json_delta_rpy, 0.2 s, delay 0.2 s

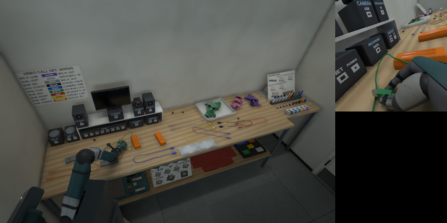R -45 -665 14, 42 -76 -49, -88 -48 0, 1, tips 17 35 124, 17 57 126, 7 44 66. Base. Camera -448 351 1282, 0 -75 -66, -100 -3 3

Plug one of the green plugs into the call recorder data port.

{"arm": {"position": {"x": 0.3, "y": 0.2, "z": 13.3}, "grip": 0.00}}
